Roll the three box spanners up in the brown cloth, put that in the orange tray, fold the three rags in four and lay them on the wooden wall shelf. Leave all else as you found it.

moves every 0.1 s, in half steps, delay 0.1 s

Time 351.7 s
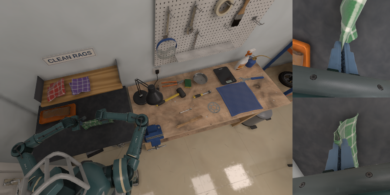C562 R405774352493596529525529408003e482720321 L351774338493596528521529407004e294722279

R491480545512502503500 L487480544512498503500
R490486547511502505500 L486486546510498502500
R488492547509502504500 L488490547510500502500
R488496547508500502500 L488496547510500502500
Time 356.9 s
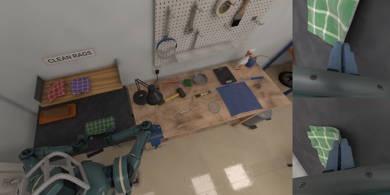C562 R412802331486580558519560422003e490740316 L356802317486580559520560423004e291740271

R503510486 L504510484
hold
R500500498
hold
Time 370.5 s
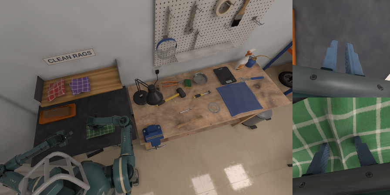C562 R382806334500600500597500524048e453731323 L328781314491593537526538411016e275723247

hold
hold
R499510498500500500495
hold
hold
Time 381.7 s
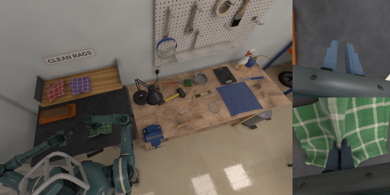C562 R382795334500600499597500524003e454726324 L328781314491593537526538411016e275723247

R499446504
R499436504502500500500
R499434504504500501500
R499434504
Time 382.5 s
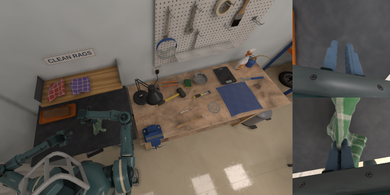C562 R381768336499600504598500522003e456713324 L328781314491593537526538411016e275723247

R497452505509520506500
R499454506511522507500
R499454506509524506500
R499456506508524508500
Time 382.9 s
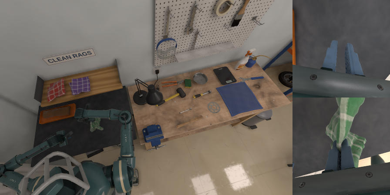C562 R381756337495599512600504505003e458705323 L328781314491593537526538411016e275723247

R497456505510524509500
R499456506511526507500
R498454508509526506500
R498456508509524506500
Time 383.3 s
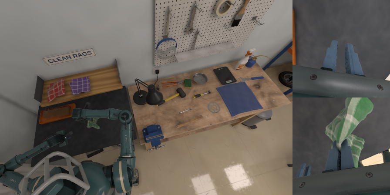C562 R380747338493598520599509489003e459701322 L328781314491593537526538411016e275723247

R499456506511524507500
R499456506510524509500
R499456506510524509500
R500454506510524509500
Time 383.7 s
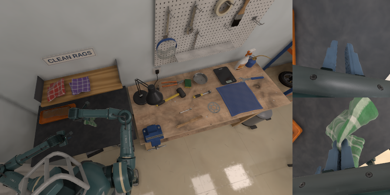C562 R380738340492596528595517472003e459695321 L328781314491593537526538411016e275723247

R504454507510522509500
R510454511509522513500
R515454514511520515500e525474490
R519454515511520515500
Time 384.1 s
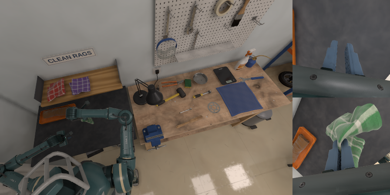C562 R381727342489592537587527458003e460690319 L328781314491593537526538411016e275723247

R519452515511520515500
R517454515510518517500
R517454515510518517500
R519452515511520515500
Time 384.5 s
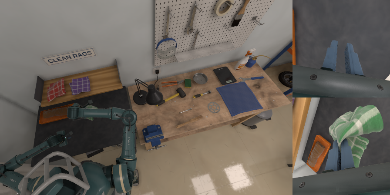C562 R386716345484586548574542448003e468685316 L328781314491593537526538411016e275723247

R519452515511520515500
R517454515511518515500
R519452515512518517500
R519452515512520517500
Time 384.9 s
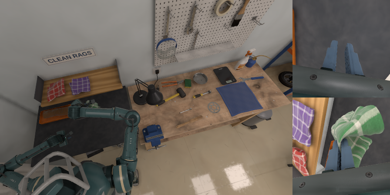C562 R389707348482581556562553443003e471682314 L328781314491593537526538411016e275723247

R519452515511520515500
R519454515511518515500
R521452516512518517500
R521454516510518517500
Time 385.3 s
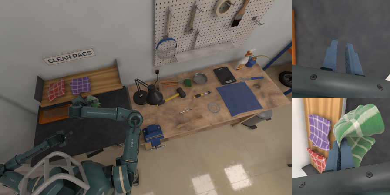C562 R394696351481573565547565440003e475679312 L328781314491593537526538411016e275723247

R520458519511518515500
R516468533511514513500
R517480548512510511500
R516490560512508511500
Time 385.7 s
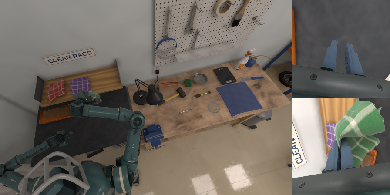C562 R398688357482566573532574441003e478678310 L328781314491593537526538411016e275723247

R516494566510506511500
R516496568510504509500
R516496568512504509500
R516496568512504509500
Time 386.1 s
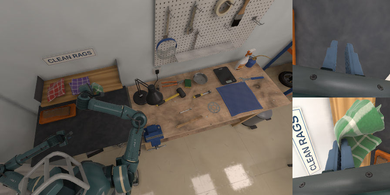C562 R402687372480558579524581446003e480681312 L328781314491593537526538411016e275723247

R516496568510504509500
R515496565512504509500
R515496565512504509500
R515496565510504509500e497510505
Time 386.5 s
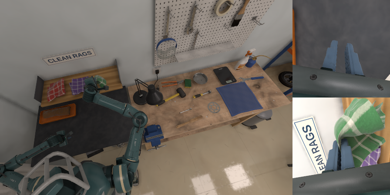C562 R405686387479550584517586453003e481685314 L328781314491593537526538411016e275723247

R510498566510504509500
R500498566510502509500
R494504566511502505500
R488506565510502502500
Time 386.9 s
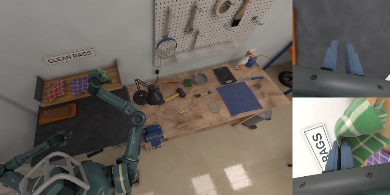C562 R407685401478543588510590459003e479688316 L328781314491593537526538411016e275723247

R484506564510500502500
R482506564510500502500
R484506564510500502500
R484506562510500502500
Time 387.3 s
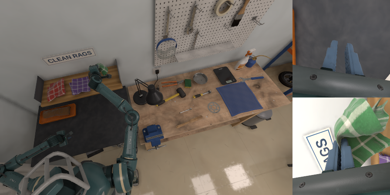C562 R403687416478536591509593465003e470691319 L328781314490593537526538411016e275723247

R485506558509500504500
R487504544
R491500527504500501500
R495500511
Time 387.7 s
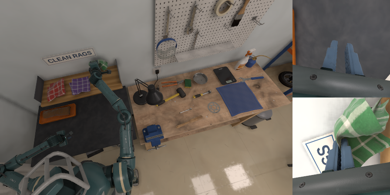C562 R401688427478532592508595469003e458695320 L328781314491593537526538411016e275723247

hold
hold
hold
hold
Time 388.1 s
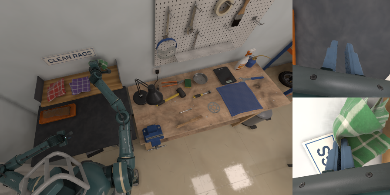C562 R400688428478531592508595470003e456695320 L328781314491593537526538411016e275723247

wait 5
R500500498498500500500
R503504497496500499500
R503506495490500498500
R503510495486500497500
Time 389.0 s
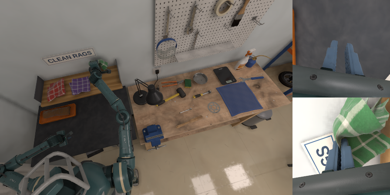C562 R401689427478535591509594466003e455695320 L328781314491593537526538411016e275723247

R502512492484500496500
R502512490483500496500
R502512490483500496500
R502512490484500496500
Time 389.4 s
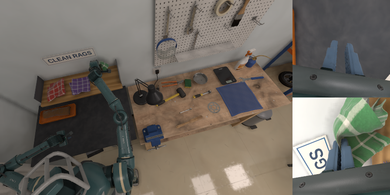C562 R401692425479546586511589456003e452694319 L328781314491593537526538411016e275723247

R502508492488500499500
R501506494492500500500
R500504498496500499500
hold
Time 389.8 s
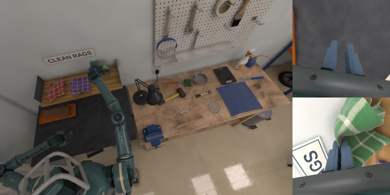C562 R402693424479553583512585449003e448692319 L328781314491593537526538411016e275723247

hold
hold
hold
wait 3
R500500502502500500500
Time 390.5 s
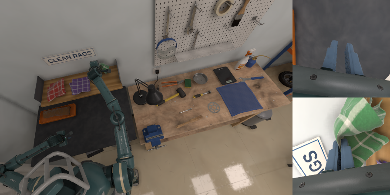C562 R402693424479553582513585449003e448692318 L328781314491593537526538411016e275723247

R499498506504500501500
R499498512508500502500
R496498516512500503500
R495498519514500503500
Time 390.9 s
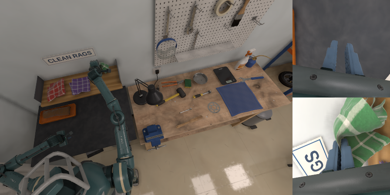C562 R401693426479549585512587453003e448693319 L328781314491593537526538411016e275723247

R495498519516500504500
R493498519516500504500
R495500519514500503500
R497506514510500502500
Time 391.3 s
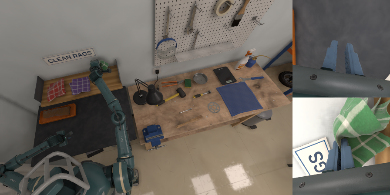C562 R400693430478539590509592462003e449695320 L328781314491593537526538411016e275723247

R496512509507500504500
R499518506
R499522504502500500500
R500516502
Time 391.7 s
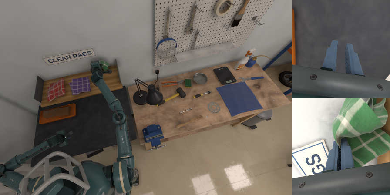C562 R400696432477534591508594467003e450698321 L328781314491593537526538411016e275723247

R500510500
R500504500
hold
hold
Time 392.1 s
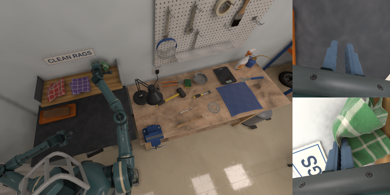C562 R400698432478534591508594467003e451699321 L328781314491593537526538411016e275723247

hold
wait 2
R501502496
R502504490498500500500
R506506483496500499500
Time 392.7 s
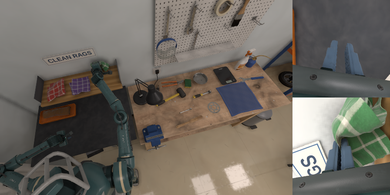C562 R400698432478534591508594467003e452699321 L328781314491593537526538411016e275723247

R506508477496500499500
R507510471494500499500
R507510471494500499500
R505510470494500499500
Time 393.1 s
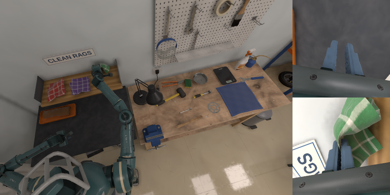C562 R401700425478538590509592463003e461698322 L328781314491593537526538411016e275723247

R505512470494500499500
R507512471492500498500
R507514471490500498500
R507516473490500500500
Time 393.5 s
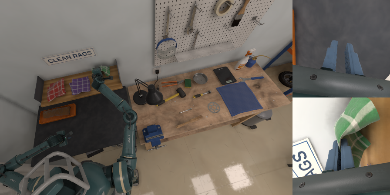C562 R403703420479543588511590458003e466698321 L328781314491593537526538411016e275723247

R507516473490500500500
R507516473490500498500
R507516473492500498500
R507518471492500498500
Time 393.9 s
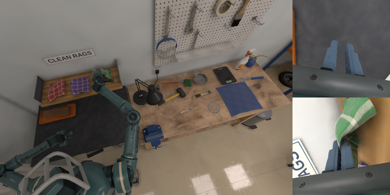C562 R404706414479549585512587452003e471698321 L328781314491593537526538411016e275723247

R507518473490500498500
R507518473490500498500
R507518473490500498500
R506520475490500498500
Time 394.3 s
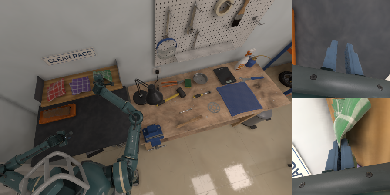C562 R406710407480555581513584447003e475698320 L328781314491593537526538411016e275723247

R506520475490500498500
R506520475490500498500
R506518477490500498500
R504514483492500498500
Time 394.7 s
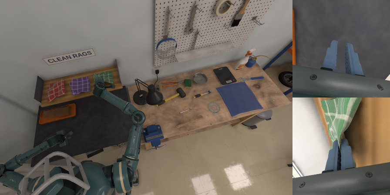C562 R407715402481561577515579441003e478698320 L328781314491593537526538411016e275723247

R503510488
R501504496498500500500
R500502500498500500500
R500500500
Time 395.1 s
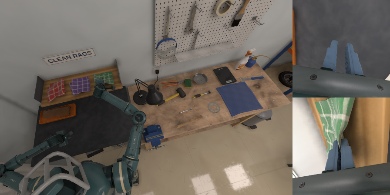C562 R407716400481563575515578439003e479699319 L328781314491593537526538411016e275723247

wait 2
R500502498
R501504496
R501510494
R502514492498500500500
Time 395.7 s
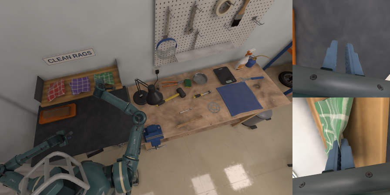C562 R408717399481563575515578439003e480699319 L328781314491593537526538411016e275723247

R502516492
R502514492498502500500
R501510494
R501506496
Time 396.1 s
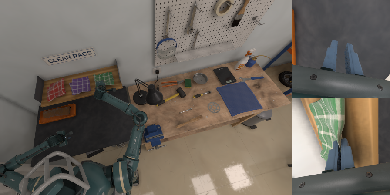C562 R408720398482564575515577438003e481700319 L328781314491593537526538411016e275723247

R500504498
R500502498
hold
hold
R499494506500500500519
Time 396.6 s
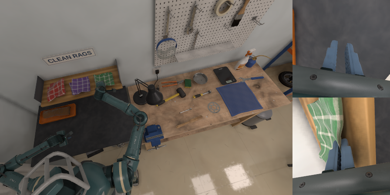C562 R408721397482564575515577438003e481700319 L328781314491593537526538411016e275723247

R498488510
R498488508
hold
R501500496
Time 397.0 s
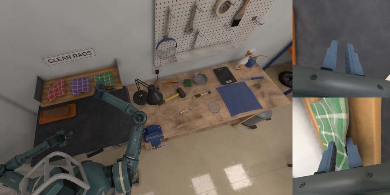C562 R408719398482564575515577438022e480699319 L328781314491593537526538411016e275723247

R502500490
R504498483e514490493
R506498475
R507498471
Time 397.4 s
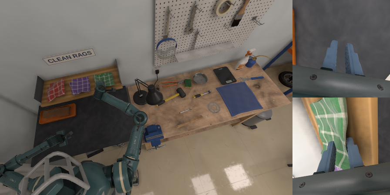C562 R408719396482564575515577438022e483698318 L328781314491593537526538411016e275723247

R507498471
R509498471
R507498471
R507498471
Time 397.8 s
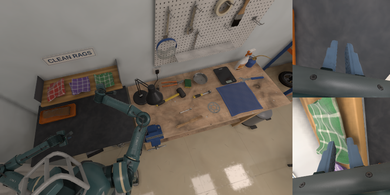C562 R410718390482564575515577438022e486698317 L328781314491593537526538411016e275723247

R507498473
R505498481
R503500488
R501500494
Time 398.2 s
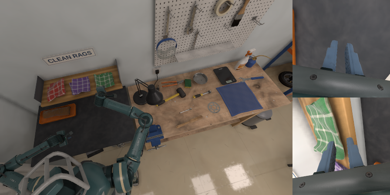C562 R411718384482564575515577438022e489697316 L328781314491593537526538411016e275723247

R500500498
hold
hold
R498500491
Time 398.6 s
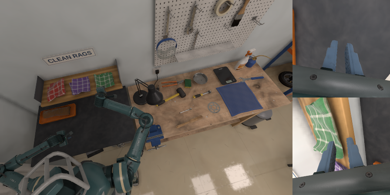C562 R412718384482564575515577438022e490697316 L328781314491593537526538411016e275723247

R499498481502498500500 L500500500500500500512
R498494467504498501500
R497492454503500503508 L500500500500500500520
R490492448506500501500
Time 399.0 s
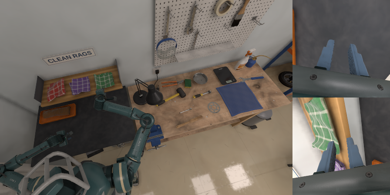C562 R411717378481562576515578439022e491697315 L328781314491593537526538411032e275723247

R484492449508498500518 L500500500500500500515
R475494452510498500500
R468494455510498500518 L500500500500500500514
R464496456509498498500
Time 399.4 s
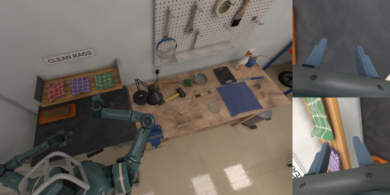C562 R407715367480557580515582445048e492695314 L328781314491593537526538411056e275723247

R463496458511498499518 L500500500500500500515
R463496458511498499500e470482505
R463494458510498500518e466480504 L500500500500500500515
R461494457510498500500e464482505
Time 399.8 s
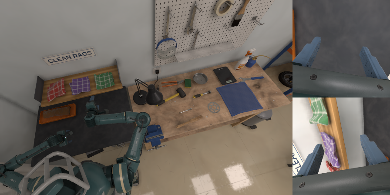C562 R399714358479551584517586452074e485692315 L328781314491593537526538411080e275723247

R464496456511498499518 L500500500500500500514
R465496458511498499500
R467496461510498500518 L500500500500500500515
R474496471508498500500
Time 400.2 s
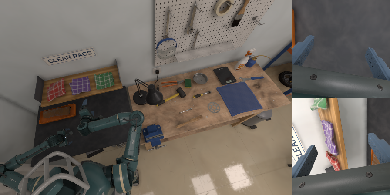C562 R391713348478544587518590460101e477688316 L328781314491593537526538411102e275723247

R484498482
R494500492
hold
hold
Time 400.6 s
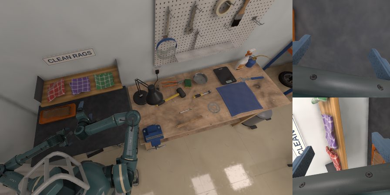C562 R388713345478541588518591462110e472687317 L328781314491593537526538411110e275723247

R502494509
R503488519502500500500
R508478535501500502500
R513470549501502504500
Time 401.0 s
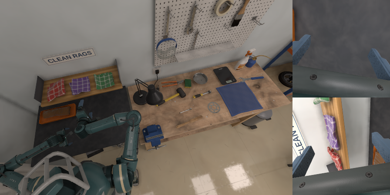C562 R388711348478541589518591463110e473687317 L328781314491593537526538411110e275723247

R513466555501502504500
R512464559503502505500
R512464559503502505500
R512464559501502504500
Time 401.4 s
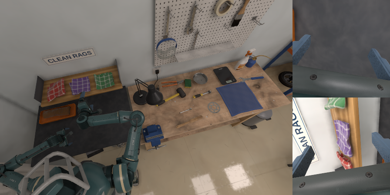C562 R391703360478539589514592463110e477688316 L328781314491593537526538411110e275723247

R512464559500502506500
R512468559
R509476562501502502500
R506482565501502502500
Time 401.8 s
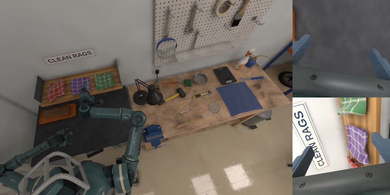C562 R394696373478538590510592463110e479688316 L328781314491593537526538411110e275723247

R504490567
R502494566e489504503
R501496568
R501494568
